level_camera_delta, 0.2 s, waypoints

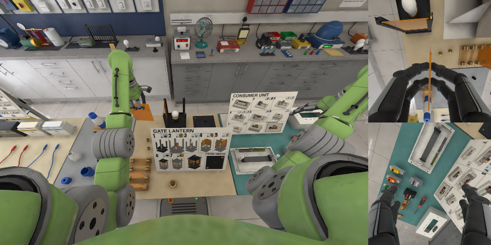R 588 480 320, 0 100 0, -55 0 84, 126, tips 18 -74 147, 18 74 147, -18 74 147, -18 -74 147. L -242 514 446, 0 100 -1, -5 -1 -100, 0, tips 18 7 146, 18 -7 146, -18 -7 146, -18 7 146. Base. Head -2 56. Camera 797, 0 83 55, 100 0 0

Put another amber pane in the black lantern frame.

R500500499500500500500i500500500m500500500r500500500 L520456531502497500500t500486493i500522488m500522488r500478488
